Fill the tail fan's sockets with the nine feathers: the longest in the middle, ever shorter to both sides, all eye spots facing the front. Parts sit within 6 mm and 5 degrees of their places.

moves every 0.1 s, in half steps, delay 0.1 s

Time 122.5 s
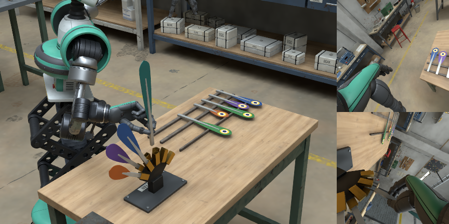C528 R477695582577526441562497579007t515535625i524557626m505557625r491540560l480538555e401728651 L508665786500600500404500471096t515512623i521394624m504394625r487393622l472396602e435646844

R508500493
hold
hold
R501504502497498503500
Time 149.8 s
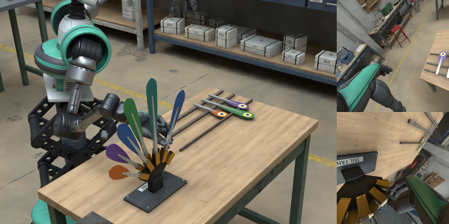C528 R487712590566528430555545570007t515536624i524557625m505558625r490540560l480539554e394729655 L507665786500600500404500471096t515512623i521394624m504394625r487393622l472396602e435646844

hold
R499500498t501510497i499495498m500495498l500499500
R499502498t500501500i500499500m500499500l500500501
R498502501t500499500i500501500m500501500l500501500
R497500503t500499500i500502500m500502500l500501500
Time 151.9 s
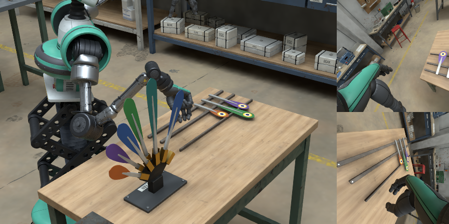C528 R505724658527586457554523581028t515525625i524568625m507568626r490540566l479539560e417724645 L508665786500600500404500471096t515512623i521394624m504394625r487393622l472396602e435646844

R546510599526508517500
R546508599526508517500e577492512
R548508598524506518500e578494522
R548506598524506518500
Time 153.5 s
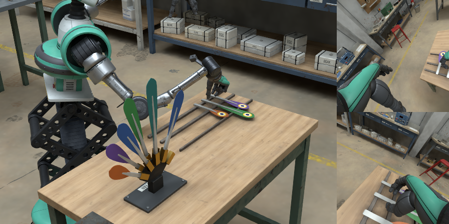C528 R536738729477596518564501577028t515525625i524568625m507568626r490540566l479539560e460724676 L508665786500600500404500471096t515512623i521394624m504394625r487393622l472396602e435646844

R500500500
hold
R500502500t500504500i500497500m500496500
R500514500t500506500i500495500m500494500
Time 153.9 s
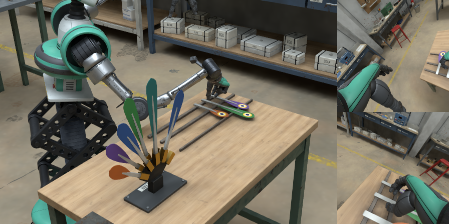C528 R536738729478596519564500576026t515526625i524567625m507568626r490540566l479539560e459724677 L508665786500600500404500471096t515512623i521394624m504394625r487393622l472396602e435646844

R501528502t500506500i500495500m500494500
R501536502t500506500i500495500m500494500
R500536500t499505500i500495500m500494500
R498526501t499505500i500495500m500494500
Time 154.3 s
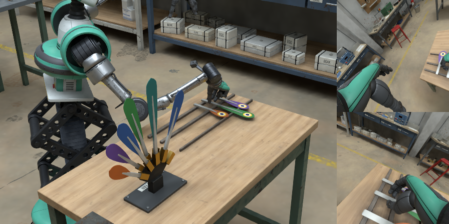C528 R536745730478596519564500577012t515534625i524561626m507559626r490540566l479539560e458726677 L508665786500600500404500471096t515512623i521394624m504394625r487393622l472396602e435646844

R498514501t500506500i500494500m500493500
R500504500t500501499i500494500m500499499
Rt501506498i499498499m499496498
Rt501514495i499495497m499493496r500500498l500501498
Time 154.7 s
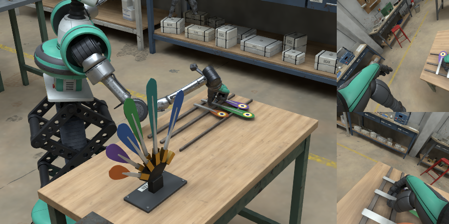C528 R536747730478596519564500576009t515533625i524557626m507558626r490540566l479539560e457726677 L507665786500600500404500471096t515512623i521394624m504394625r487393622l472396602e435646844

Rt502522492i498493496m499490495r500500497l500500497
Rt502523492i498491497m499489495
Rt502521492i498491497r500500497l501500497
Rr500500497
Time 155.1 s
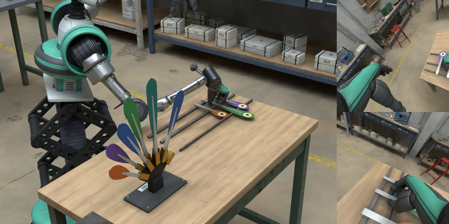C528 R536747730478596519564500576007t515536624i523557625m506557626r491540563l479539556e457726677 L507665786500600500404500471096t515512623i521394624m504394625r487393622l472396602e435646844

Rl501501498
Rr499500498l501499499
hold
hold
hold
Rr500501499
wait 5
R499490498507500496500
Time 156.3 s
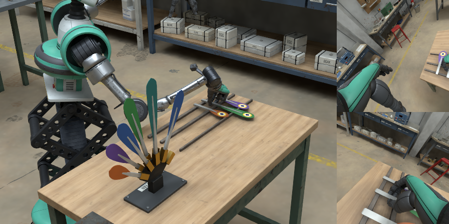C528 R536747730478596519564500576007t515536624i524557625m506557626r490540559l480538554e457726677 L507665786500600500404500471096t515512623i521394624m504394625r487393622l472396602e435646844

R499478496517502493500
R497470497526504488500
R497466497533506484500
R494466495534506481500
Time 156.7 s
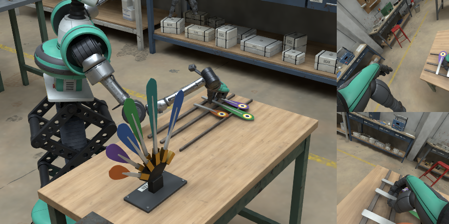C528 R536742730484594532565486574007t515536624i524557625m506557626r490540559l480538554e452729676 L508665786500600500404500471096t515512623i521394624m504394625r487393622l472396602e435646844

R496468495533504479500
R496470495532502475500
R496470495530502476500
R495468497530502474500
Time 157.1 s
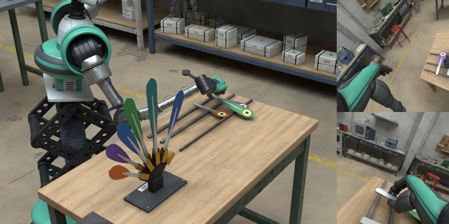C528 R536735729500584553563459566006t515536624i524558625m506557626r490540559l480538554e444734677 L508665786500600500404500471096t515512623i521394624m504394625r487393622l472396602e435646844

R495466497526502471500
R492460496519502467500
R491452492510500465500
R484448482497500465500
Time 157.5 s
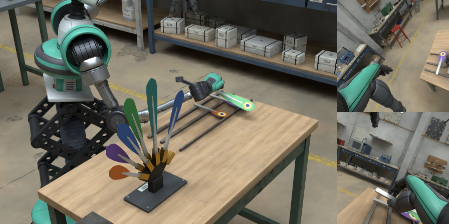C528 R535727729518573566552436556006t515536624i524558625m506557626r490540559l480538554e438738680 L508665786500600500404500471096t515512623i521394624m504394625r487393622l472396602e435646844

R476450470485502467500
R467458456478504469500e474504477
R461462443474504470500
R456466434473506473500
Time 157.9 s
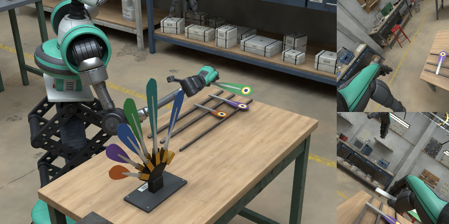C528 R531718721536573558538432562006t515536624i524558626m506557626r490540559l480538554e433738675 L508665786500600500404500471096t515512623i521394624m504394625r487393622l472396602e435646844

R456470426471508474500
R453476418469508476500
R452478414470508478500
R454480412469510480500
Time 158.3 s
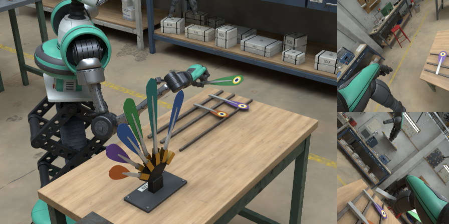C528 R522712704553575540530440574006t515536624i524558626m506557626r490540559l480538554e423738667 L508665786500600500404500471096t515512623i521394624m504394625r487393622l472396602e435646844

R455482411469512480500
R457484411467512481500
R459486410466512484500e462494485
R461488409466514485500
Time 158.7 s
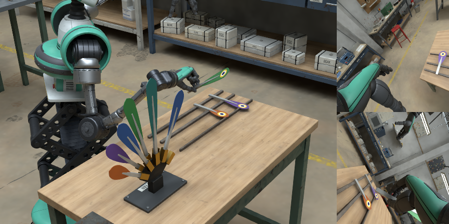C528 R514708685566573517529454584006t515536624i524558626m506557626r490540559l480538554e414736662 L508665786500600500404500471096t515512623i521394624m504394625r487393622l472396602e435646844

R462490407467514487500
R462490407465514488500
R460488406465514488500
R457488404465516488500
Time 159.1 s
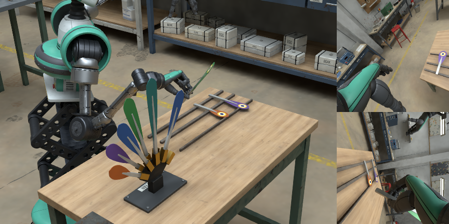C528 R506706665574567493534472590006t515536624i524558626m506557626r490540559l480538554e406735660 L508665786500600500404500471096t515512623i521394624m504394625r487393622l472396602e435646844

R457488404465516490500
R455488403465516490500
R452488400467516489500
R450486400467516489500
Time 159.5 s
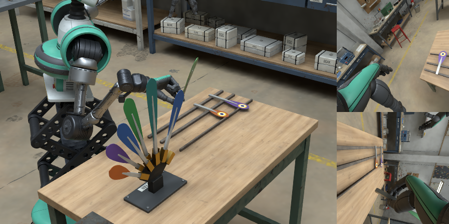C528 R497703644577556470542491590006t515536624i524558626m506557626r490540559l480538554e399734661 L508665786500600500404500471096t515512623i521394624m504394625r487393622l472396602e435646844

R448484401470514491500
R447482403470514491500
R447482403472514492500
R450482400474514491500
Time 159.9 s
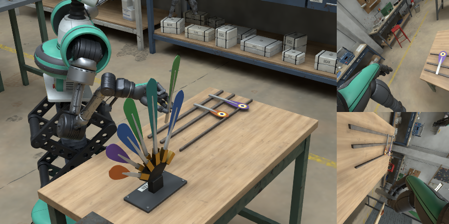C528 R486699623577542451551507586006t515536624i524558626m506557626r490540559l480538554e394733661 L508665786500600500404500471096t515512623i521394624m504394625r487393622l472396602e435646844

R458484398474512491500
R472488396477510493500
R489494397479510494500
R508500418486508496500
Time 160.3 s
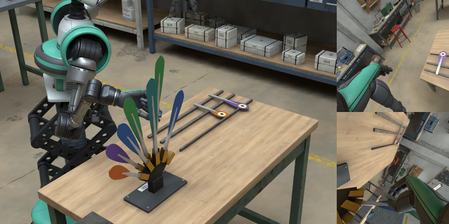C528 R478696601574528439558518579006t515536624i524558626m506557626r490540559l480538554e394731657 L507665786500600500404500471096t515512623i521394624m504394625r487393622l472396602e435646844

R521504445
R517502474497502499500
hold
hold
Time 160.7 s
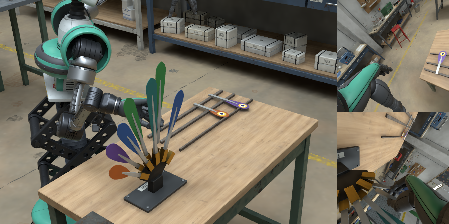C528 R481696591573524436560521577006t515536624i524558626m506557626r490540559l480538554e397729654 L508665786500600500404500471096t515512623i521394624m504394625r487393622l472396602e435646844

hold
hold
hold
R501508497501502510500
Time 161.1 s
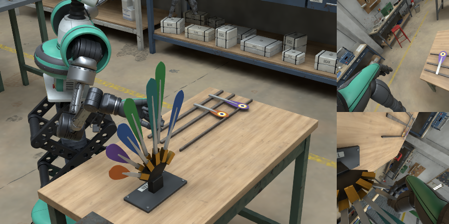C528 R481696591573524436560521577006t515536624i524558626m506557626r490540559l480538554e397729654 L508665786500600500404500471096t515512623i521394624m504394625r487393622l472396602e435646844

R501516496502502518500
R499518496503502516500
R497514497
R497516497
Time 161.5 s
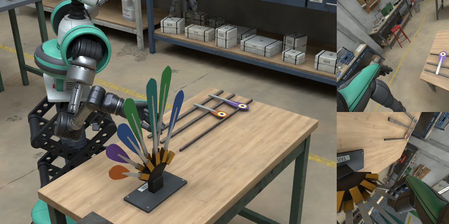C528 R481700590570531435559526576006t515536624i524558626m506557626r490540559l480538554e395727652 L508665786500600500404500471096t515512623i521394624m504394625r487393622l472396602e435646844

R497518497
R497522497
R494526495
R494528495
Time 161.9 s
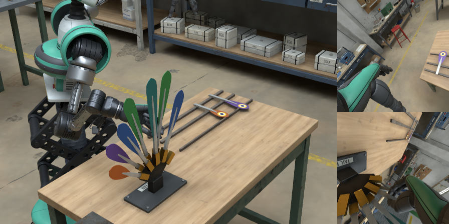C528 R480704590570531435559526576006t515536624i524558626m506557626r490540559l480538554e394729654 L508665786500600500404500471096t515512623i521394624m504394625r487393622l472396602e435646844

R494526495
R496522495
R497516497
hold
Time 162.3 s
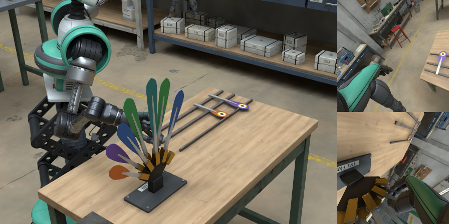C528 R479709589570531435559526576006t515536624i524558626m506557626r490540559l480538554e394730656 L508665786500600500404500471096t515512623i521394624m504394625r487393622l472396602e435646844

R499504498
hold
R500500500
Rt501515494i499493497m500492496l500499500
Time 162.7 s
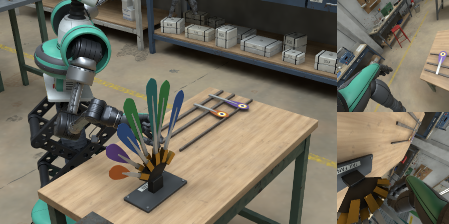C528 R479710589570531435559526576006t515536624i524558626m506557626r490540559l480538554e394730657 L507665786500600500404500471096t515512623i521394624m504394625r487393622l472396602e435646844

R500502500t500505498i500498499m500497499l500499500
Rt500499500i500501500m500501500l500501500
R498502501t500499500i500502500l500501500
R495500504t500499500i500502500m500502500
R487496512501500502500t500499500i500503500m500502500l501500500
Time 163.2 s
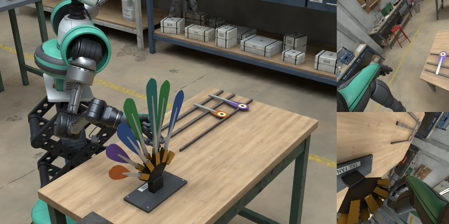C528 R479710589570531435559526576011t515533625i524560625m506559626r490541559l479539554e393730657 L508665786500600500404500471096t515512623i521394624m504394625r487393622l472396602e435646844

R479492526503500503500t501495500i500506500m500507500r500500501l501500501e492504513
R479490553512502513500t501492500i500509500m500510499r500499504l500500503e485502511
R489496579521504521500i500506500m500507499
R510508593527506525500t500497500r500500504l500500503
